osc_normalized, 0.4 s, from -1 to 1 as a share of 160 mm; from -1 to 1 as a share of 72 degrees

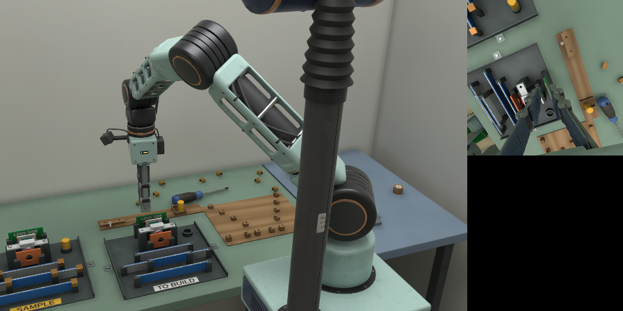R 492 256 109, -1 0 -100, 99 -13 -1, 22. Base. Camera -694 529 803, 83 -36 -43, -38 -92 3

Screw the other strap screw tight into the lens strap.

[0.162, 0.159, -0.047, -0.001, -0.004, 0.491, 0.68, 0.000, 0.000, 0.000]
